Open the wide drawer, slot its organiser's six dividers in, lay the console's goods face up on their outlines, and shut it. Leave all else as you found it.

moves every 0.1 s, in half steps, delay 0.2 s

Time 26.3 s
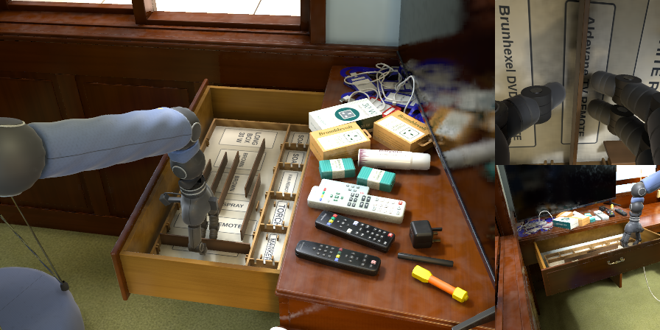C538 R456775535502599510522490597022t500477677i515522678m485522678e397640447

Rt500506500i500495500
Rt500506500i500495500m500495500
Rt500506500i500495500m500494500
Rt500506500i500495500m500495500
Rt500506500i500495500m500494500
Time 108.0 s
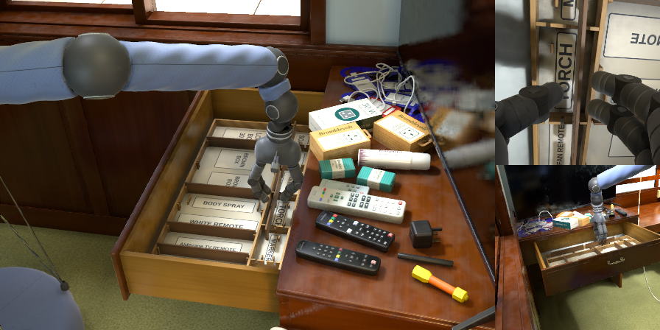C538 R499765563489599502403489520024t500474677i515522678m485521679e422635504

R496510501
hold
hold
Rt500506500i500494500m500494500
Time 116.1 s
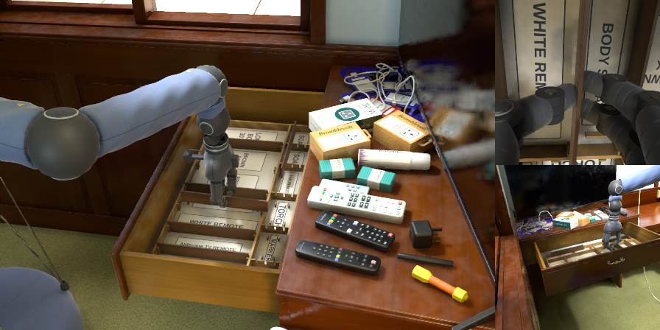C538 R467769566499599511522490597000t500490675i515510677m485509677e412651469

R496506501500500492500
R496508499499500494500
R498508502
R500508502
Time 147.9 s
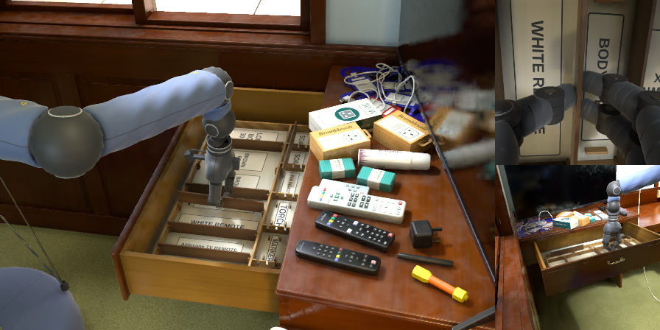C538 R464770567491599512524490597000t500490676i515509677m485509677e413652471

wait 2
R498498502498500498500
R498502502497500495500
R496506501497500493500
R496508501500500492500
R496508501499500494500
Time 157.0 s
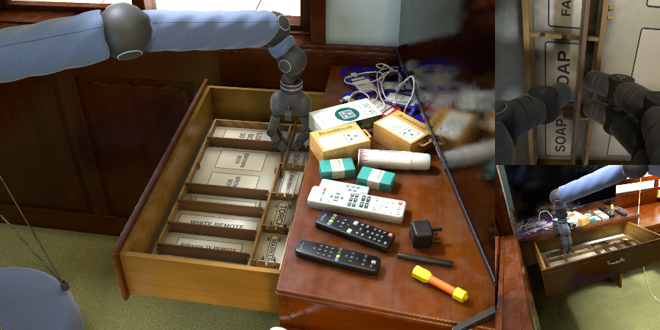C538 R511770623494600501403494522010t500483677i515515679m485517678e422649568

Rt500506500i500494500m500495500
Rt500501499i500499499m500495500
Rt500514493i500488495m500490496
Rt500528483i500477488m500479489
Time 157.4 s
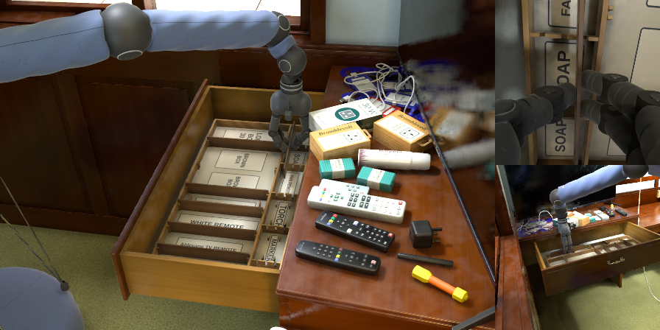C538 R511770623494600501403494522001t500488678i515511679m485512679e422649568

Rt500540473i500468481m500470482
Rm500471483
Rt500538475i500469482
hold
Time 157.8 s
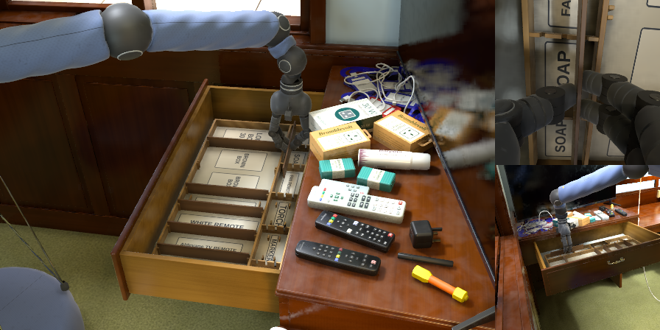C538 R511770623494600501403494522000t500490676i515509678m485510678e422649568

hold
hold
hold
R494498499
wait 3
R496484501
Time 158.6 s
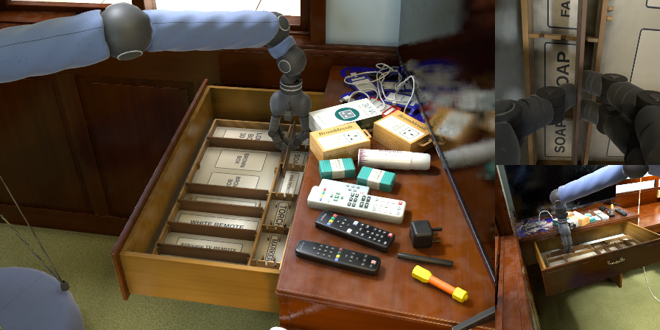C538 R511770623494600501403494522000t500490676i515509678m485510678e422649568

R496470501500502500500
R496458499500508500500
R490460498502514502500
R480472496502524502500
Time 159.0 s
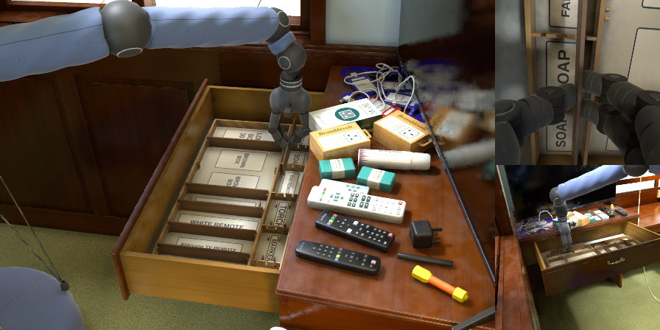C538 R511766623494600501403494523000t500490676i515509678m485510678e422647567

R471488494502532500500
R465500491502536500500
R463500490502536500500
R463500492502536502500
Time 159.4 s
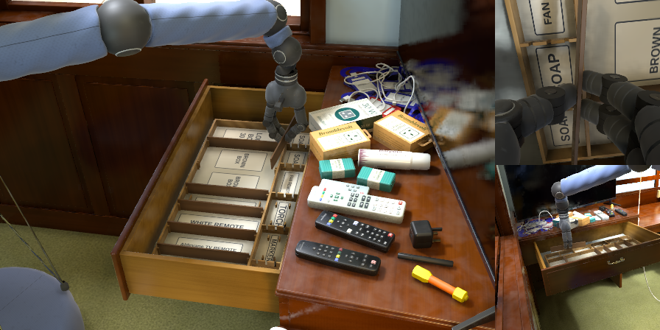C538 R507762622494600503409494540000t500490676i515509678m485510678e423642560

R462500494502536502500
R462500494502536502500
R463500492502536500500
R465498493502536500500
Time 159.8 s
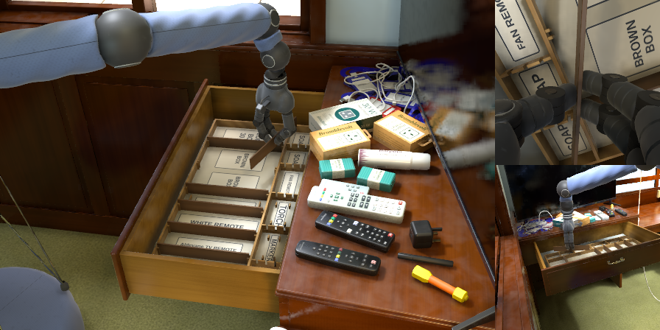C538 R500762620495600505422493562000t500490676i515509678m485510678e426642546

R465498493502536502500
R464498495502536502500
R464498495502536500500
R464500495502536500500
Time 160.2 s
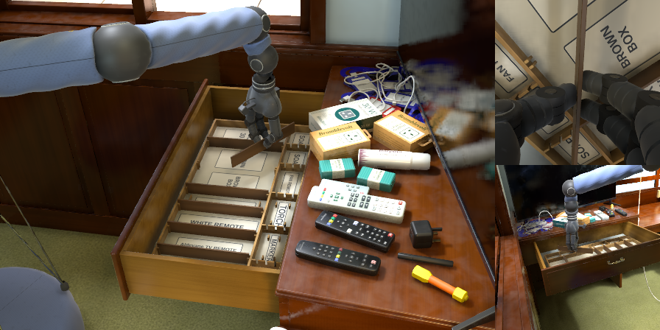C538 R492762618496600507444492582000t500490676i515509678m485510678e426644532

R465500493502536502500e500514461
R463498492502536502500
R465496493502536502500
R465498493502536500500
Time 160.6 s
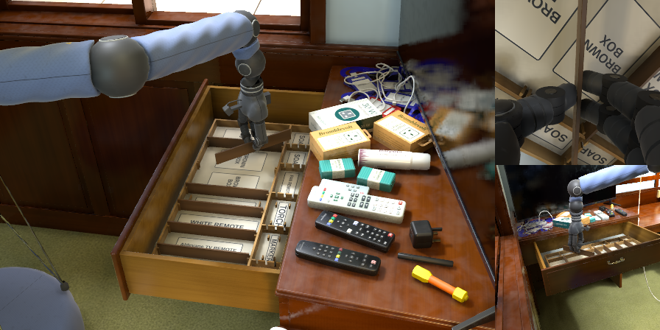C538 R486762617498600509464491593000t500490676i515509678m485510678e426646525

R465500493502536500500e497502467
R464500495502536502500e497490475
R464498495502536502500e497494475
R464496495502536500500e497508475
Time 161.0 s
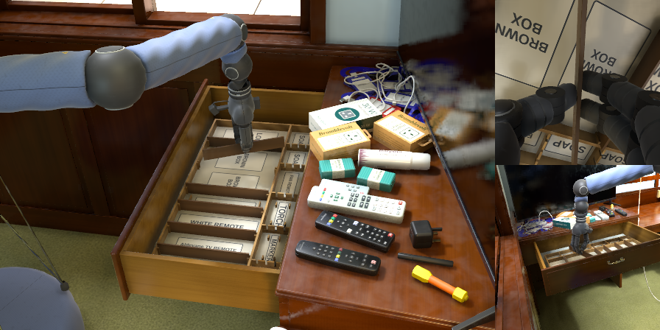C538 R479762615500600510490490599000t500490676i515509678m485510678e426648516

R467500493502534500500e497516475
R476502495502526502500
R486506499502518502500
R492506500500510502500
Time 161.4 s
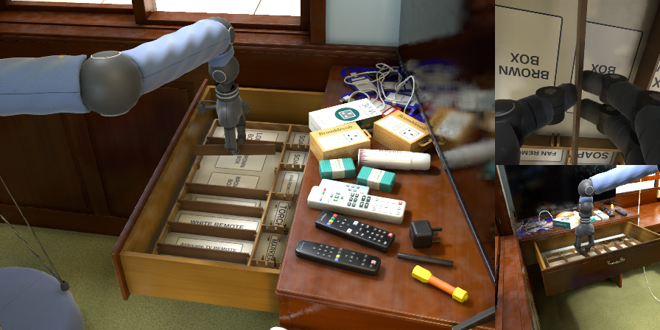C538 R473762613502599511516489598000t500490676i515509678m485510678e425648510

hold
hold
hold
hold
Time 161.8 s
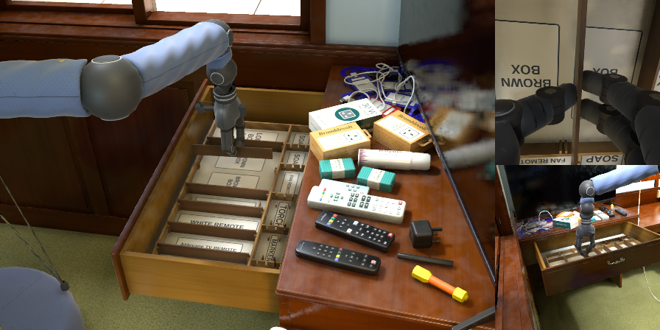C538 R472763613502599511521489597000t500490676i515509678m485510678e425649509

hold
R500498502500500498500
hold
R500498502
hold
Rt500537476m500470483
hold
R500498498499500504500
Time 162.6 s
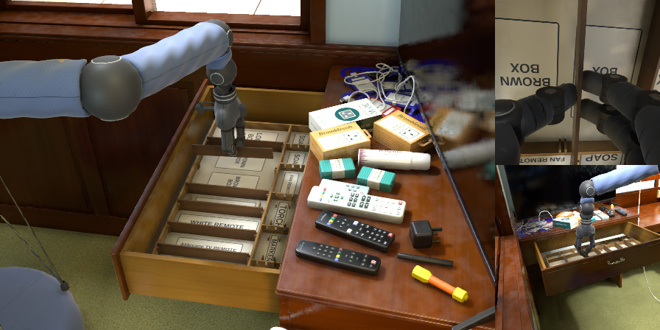C538 R472764613502599511521489597000t500490676i515509678m485510678e425649509

R506500491498502508500
R509506487498504510500
R509510487496504507500e503496517
R504508493497502505500e502486519
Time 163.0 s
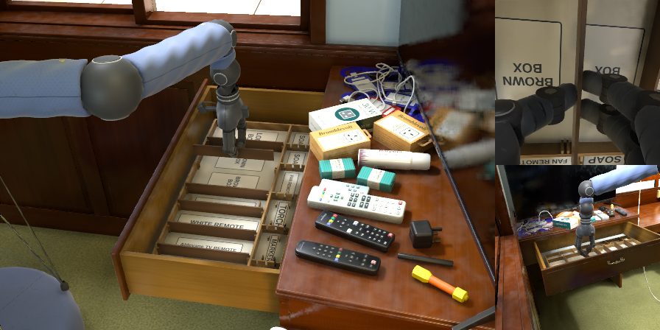C538 R473764612499599510522490597000t500490676i515509678m485510678e425649510

R500500498e501482515
R498498502e501490506
hold
R498498502
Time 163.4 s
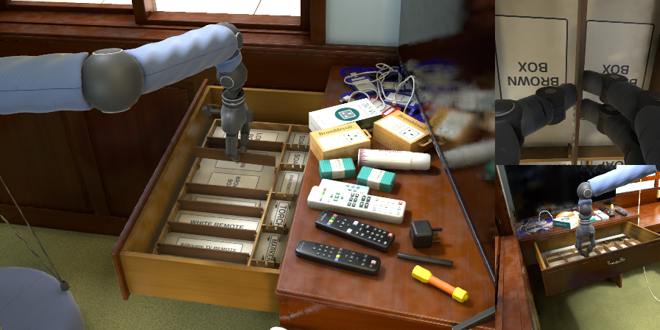C538 R474766611496600509524492597000t500490676i515509678m485510678e425647513

hold
hold
R498498502
R498502502
R497506504
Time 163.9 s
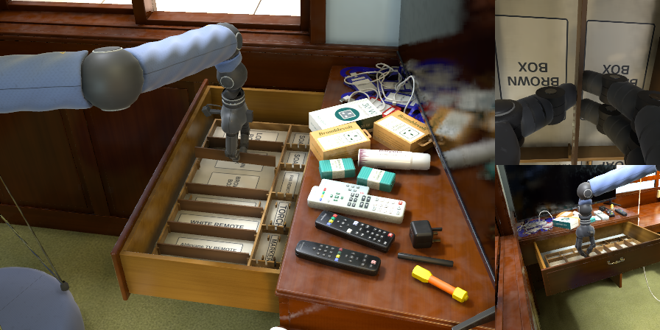C538 R474766611496600509524492597000t500490676i515509678m485510678e425646513

R497508504
R498506502
R500506500
hold
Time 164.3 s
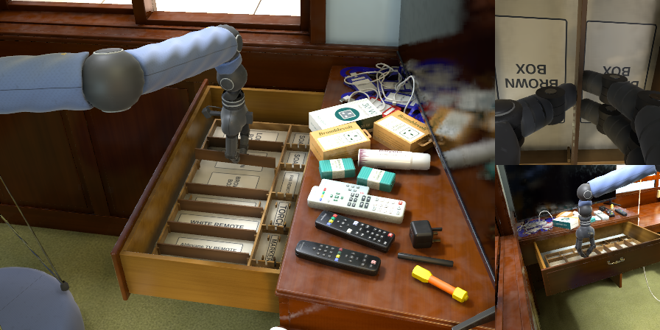C538 R474768611496600509524492597000t500490676i515509678m485510678e425647513

R502500500
R504498501
R504498501
R504498501
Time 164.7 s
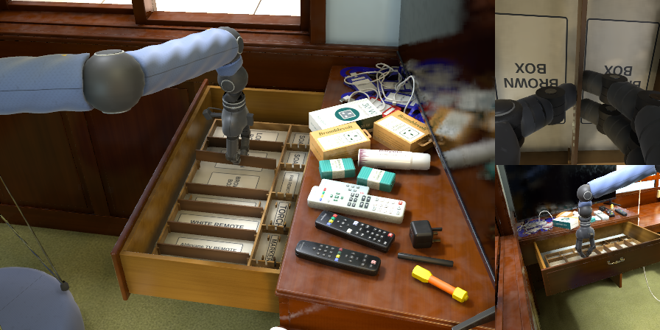C538 R475769611496600509524492597000t500490676i515509678m485510678e425648514

R498496502
hold
R496498501
hold
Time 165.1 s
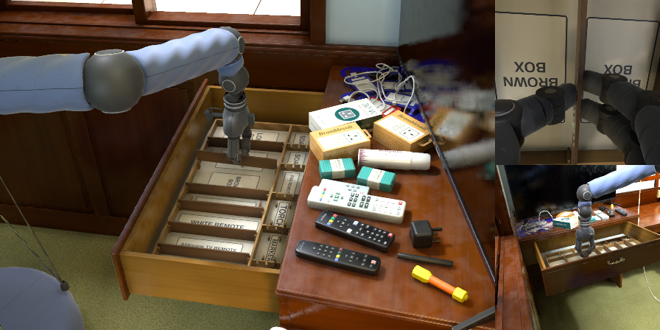C538 R475769611496600509524492597000t500490676i515509678m485510678e425648514

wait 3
R496500501501502496500
R496504501502502492500
R496508499500500492500
R496508501
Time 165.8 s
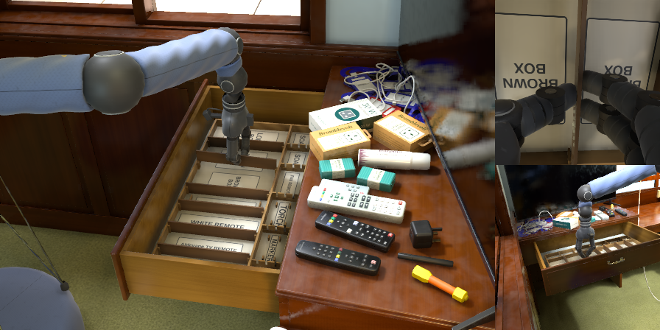C538 R474769611497600509524492597000t500490676i515509678m485510678e425648513

R496508501498500498500
R498508502
R498506502
R498504502
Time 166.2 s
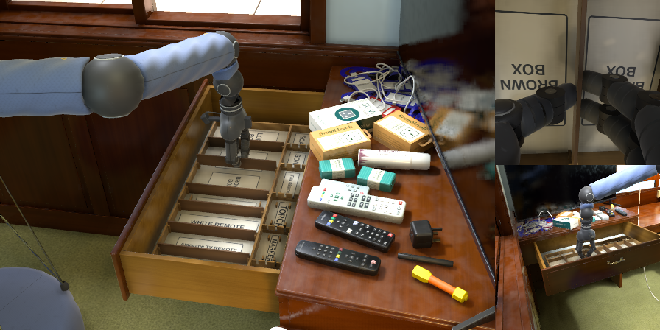C538 R474771611501600509524491597000t500490676i515509678m485510678e425649512

hold
R498500502
R498500502
R498502502
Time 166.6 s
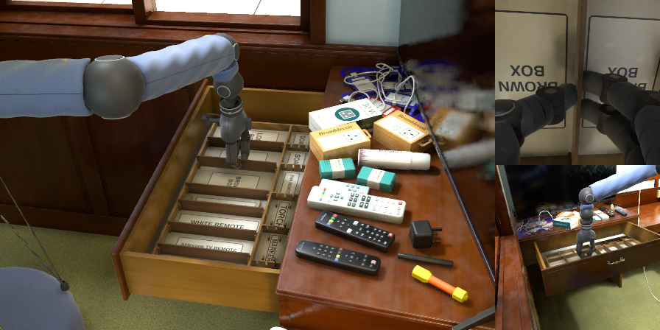C538 R474773611500600509524491597000t500490676i515509678m485510678e425650512

R498504502t500536477m500470482
R498508502
R498508502
R498506502
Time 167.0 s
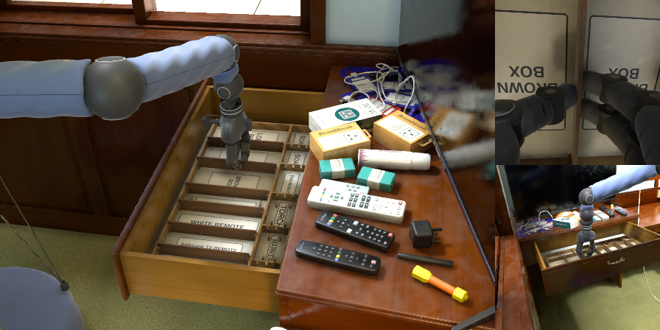C538 R474774611500600509524491597000t500490676i515509678m485510677e425651512

R498502502
hold
R498498502
hold
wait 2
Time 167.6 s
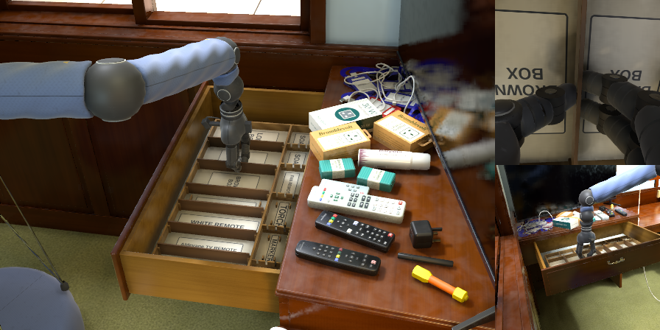C538 R474775611500600509524491597000t500489677i515510679m485511678e425652512

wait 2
Rt500523488i500480491m500481490
Rt500504499i500496499m500496499
Rt500499500i500501500m500501500
Rt500498500i500502500m500502500
Rt500497499i500503499m500503499
Rt500494499i500506499m500506499
Rt500492500i500507500m500507500
R498496500t500494500m500505500
Rm500502501
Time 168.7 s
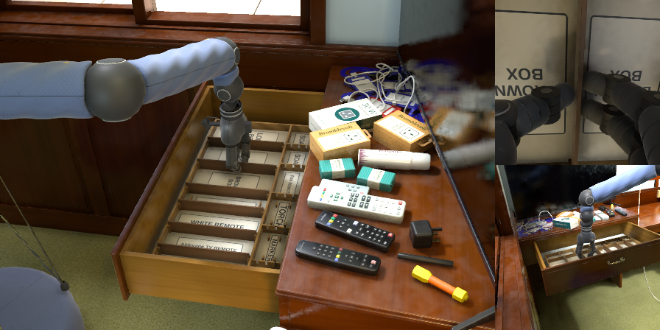C538 R474775611500600509524491597006t500485676i515513678m485514677e425652513

Ri500501500
R498492502
R498478502t500500501
R498460502
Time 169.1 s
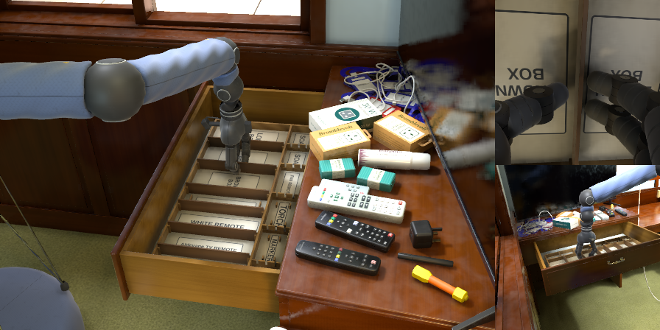C538 R474775610501600509524491597016t500480676i515519678m485519678e425652512

R498442502
R498426502
R496410501e495452493
R496398497e493430496
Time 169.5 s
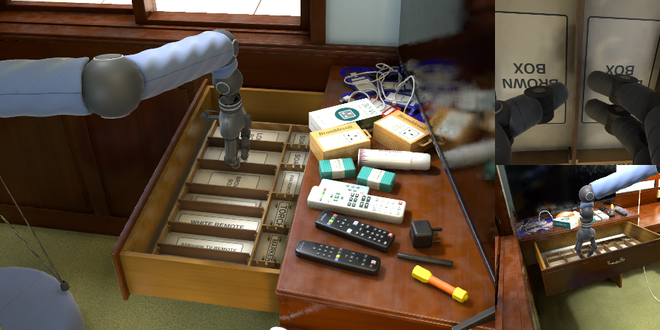C538 R474768610501600509524491597017t500479677i515519678m485519678e425648511

R495394493e487410493
R494394489e485414493
R493396486e484428489
R493398486e479420492
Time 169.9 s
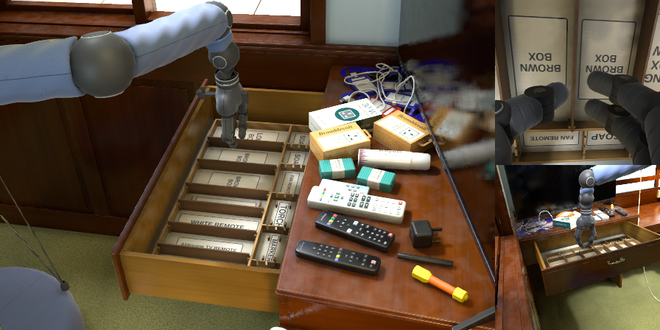C538 R474749610501600509524491597016t500480677i515519678m485519678e423634509

R495396487e476416495
R495398487e478428496
R494404489e476430497
R496418489e475428503
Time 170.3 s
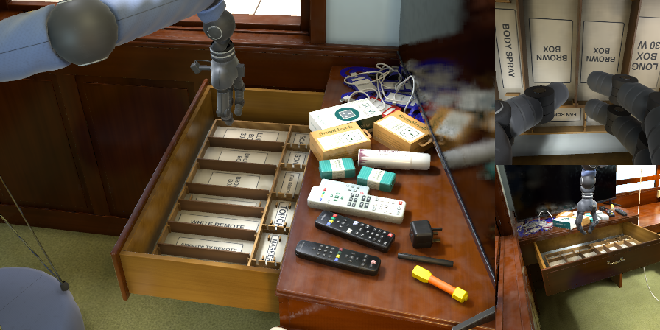C538 R473727606501600509524491597016t500480677i515519678m485519678e419616506

R495438493e481448504
R496460497e491476502
R498482500
hold
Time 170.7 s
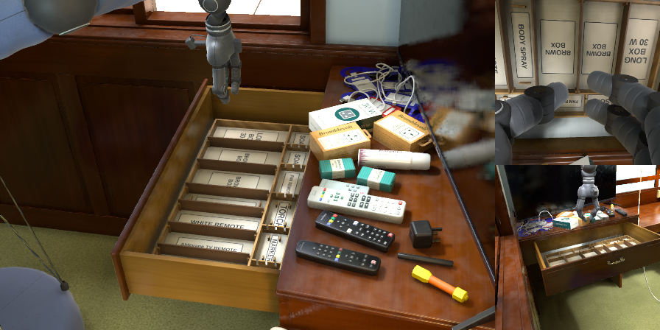C538 R472711604501600509524491597016t500480677i515519678m485519678e413601505

hold
hold
B501500500
B506499500
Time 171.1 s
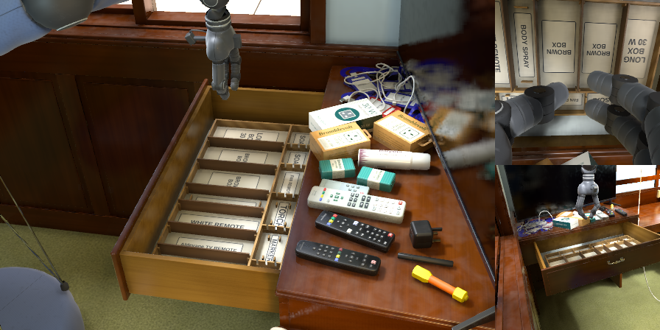C538 R472709604501600509524491597016t500480677i515519678m485519678e413600505

B514497500
B522494500
B529492499
B536491499
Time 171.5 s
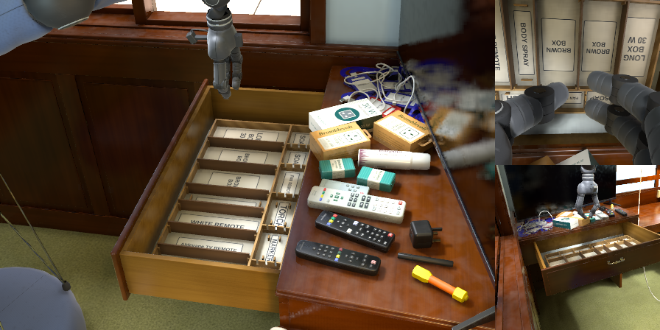C538 R474708604501600509524491597016t500480677i515519678m485519678e416600505

B542491499
B546490499
B548488499
B549488500
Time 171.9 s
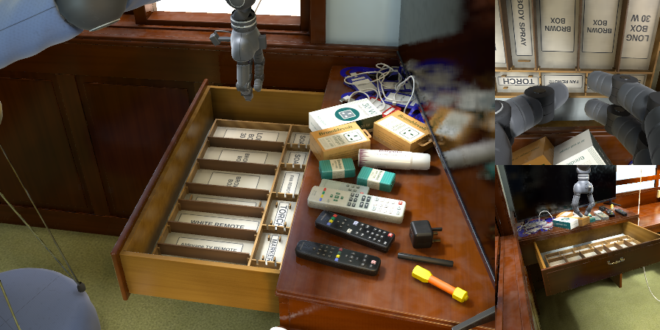C538 R490709601501600509524491597016t500480677i515519678m485519678e430600503

R496496499 B548489500
B546489499
B543489499
B538491499
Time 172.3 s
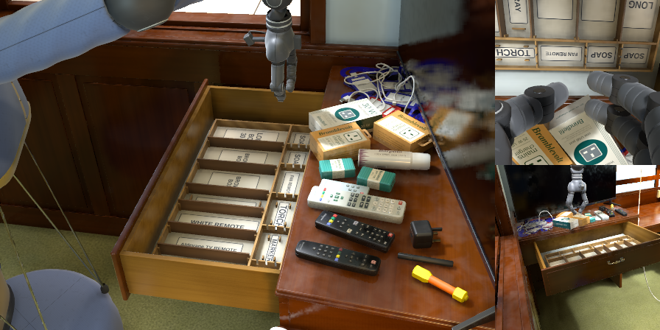C538 R510709598501600509524491597016t500480677i515519678m485519678e450600500

B531493499
B524494500
B516496500
B508498500
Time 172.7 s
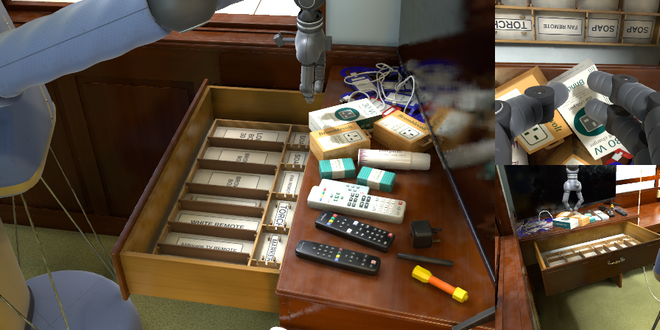C538 R527709595501600509525491597016t500480677i515519678m485519678e466600497

hold
hold
hold
hold
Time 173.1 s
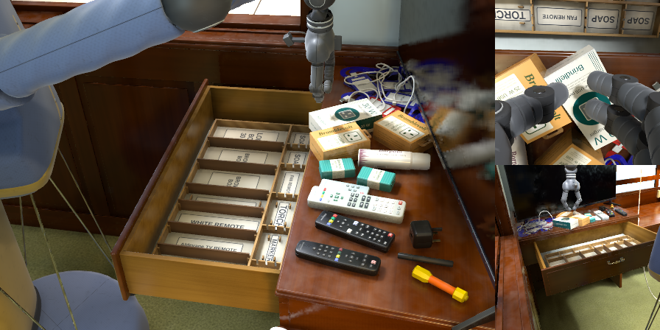C538 R531709594501600509524491597016t500480677i515519678m485519678e471600496

hold
Rt500490503i500510503m500510503
Rt500459505i500541505m500541505
Rt500426494i500563499m500564499
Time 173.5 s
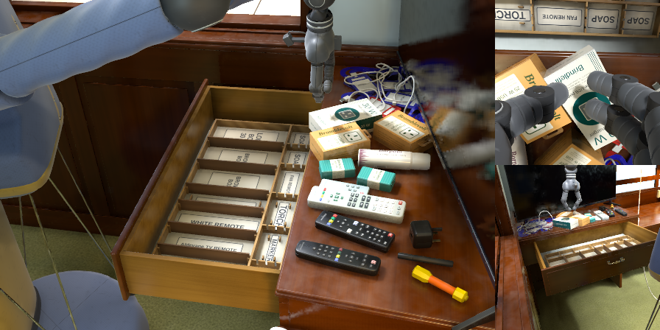C538 R531709594501600509524491597016t500480677i515519678m485519678e471600496

Rt500419481i500580484m500580484
R498496502t500440475i500560481m500560481
Rt500468482i500541480m500540480
Rt500490492
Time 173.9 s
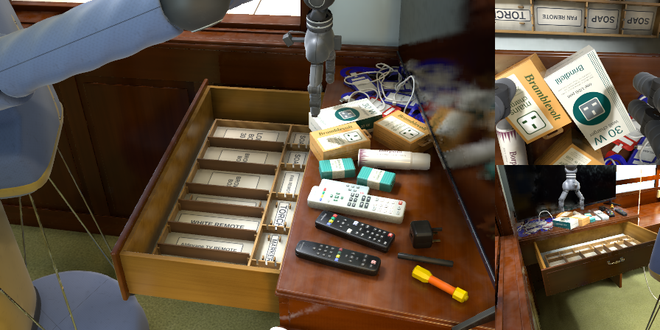C538 R531709594501600509524491597152t500401671i515591676m485591676e471600496

hold
Rt500496496
Rt500498497i500501499
R498498502t500502502i500497501m500497501
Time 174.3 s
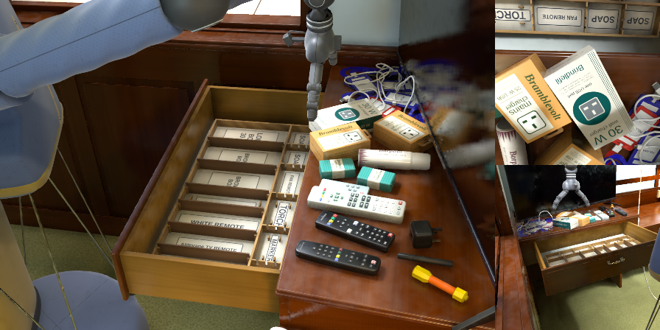C538 R531709594501600509524491597152t500383658i515618660m485618660e471600496

R505500487500498500500t500512511i500488508m500488508
R513502468t500511510i500487509m500487509
R525504440498496500500t500513510i500488508m500488508
R533506417498492500500t500514510i500490507m500489508
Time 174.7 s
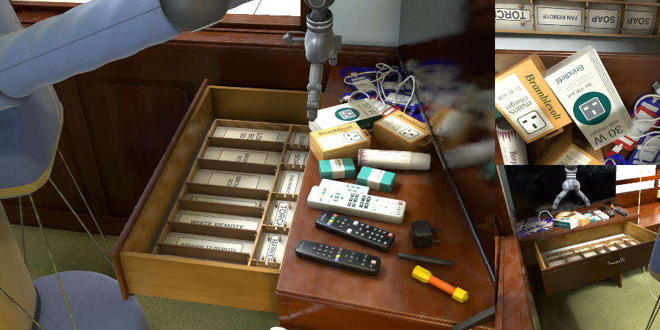C538 R531709593501600509524491597152t500385660i515615662m485614663e470600496

R538508406496490499500t500513508i500486508m500487508e490504459
R541510400496492499500t500512507i500488508m500488508e490502461
R540508402496492499500t500512504i500488506m500487505e491504465
R543508401496492499500t500509502i500489503m500487503e491508463
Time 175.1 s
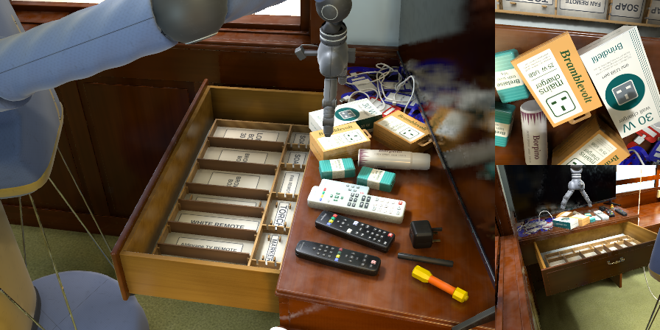C538 R538711577500600508519492598152t500401673i515600672m485600673e469601487

R543508401496492499500i500488501m500488501e492510468
R543508399496492499500t500501500i500488500m500488500e493510472
R541508398496490499500t500502500i500489500m500489500e495510476
R541508400496490499500t500510500i500489500m500489500e496512479
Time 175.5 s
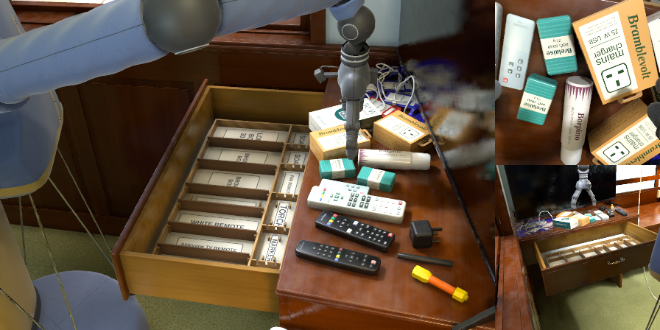C538 R547713556500600506513494599147t500414677i515584678m485583679e466602479

R543508401496492499500i500489500m500489500e499514484
R543508401496492499500t500510500i500489500m500489500e502514490
R541508400496492497500t500508500i500489500m500489500e502514490
R541508400495492497500t500508500i500488500m500489500
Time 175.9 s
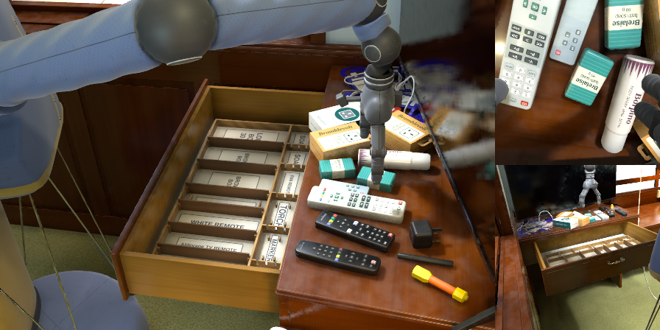C538 R557716535499600505507496600125t500422677i515570678m485569679e465603474

R541508398494492499500t500508499i500488500m500489500
R541506400496492499500t500509499i500488500m500489500
R540506404496492499500t500510500i500488500m500489500
R539506410496492497500t500510500i500490500m500490500
